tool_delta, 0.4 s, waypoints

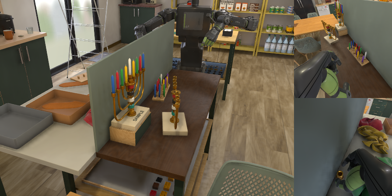R 49 663 1675, 49 86 -15, -31 1 -95, 23, tips 15 20 124, 15 73 125, 6 44 74, -10 40 66, -21 39 60. L 373 448 1690, -46 86 19, 38 0 93, 34, tips 15 -13 110, 15 -81 111, 6 -43 74, -10 -40 66, -22 -39 59. Base. Camera 1542, 0 45 89, 100 0 0

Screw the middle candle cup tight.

R497500503499500500501t500500500i500500500m500500498r500499499l501499499 L500500500500500500499t500500500m500500500r500500500l500500500 B500500500
